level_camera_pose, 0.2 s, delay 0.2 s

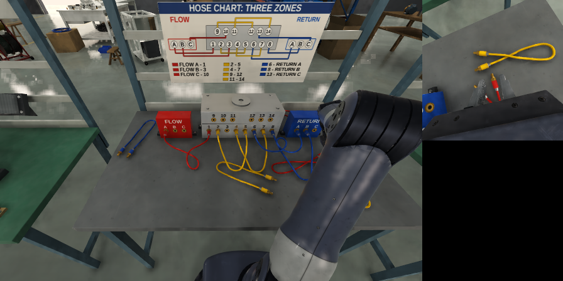R 510 511 458, 50 87 -5, -8 -1 -100, 32. Base. Head 0 44. Camera 585, 0 69 72, 100 0 0
R628628364550587495492499400032 B500500500 E500500

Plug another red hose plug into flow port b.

R626636365549587497495499400029 E499500
